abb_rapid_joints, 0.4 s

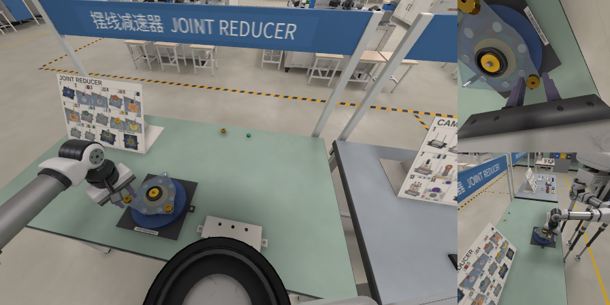R joints -101 97 93 120 86 84 -66, 556 278 887, 0 0 -100, -74 68 -1, 35. Torso joints 625. Base. Head -9 49. Camera 247 -12 1414, 65 -10 -75, -15 -99 0
MoveAbsJ [-101.4,96.6,93.0,120.1,85.7,83.8,-65.8], vmax, fine, tool0;
g_MoveTo 34.9;
Set_torso [625.3];
Set_base [0.0,0.0,0.0];
Set_head [-8.5,48.7];

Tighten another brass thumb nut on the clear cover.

MoveAbsJ [-101.0,98.9,94.4,119.9,84.2,81.8,-118.1], vmax, fine, tool0;
Set_base [-0.1,0.0,0.0];
